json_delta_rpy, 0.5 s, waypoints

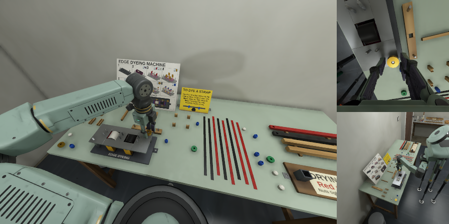R 583 32 99, 0 0 -100, 83 -56 0, 37. Base. Camera 237 -12 552, 71 -11 -70, -15 -99 0

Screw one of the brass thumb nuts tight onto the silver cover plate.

{"arm": {"position": {"x": 0.2, "y": -0.1, "z": 0.1}, "rotation": {"roll": 0.1, "pitch": -0.1, "yaw": 46.0}}}
